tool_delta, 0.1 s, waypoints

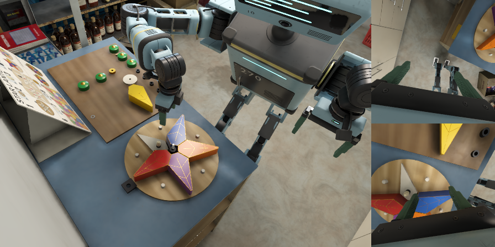R 1 693 575, 0 100 -1, 36 0 93, 76. L 412 546 388, 0 100 0, -80 0 60, 110. Base. Camera 784, 7 79 61, 100 -9 0

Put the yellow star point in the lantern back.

R566533498499501524500 L500500500500500500500 B500500500
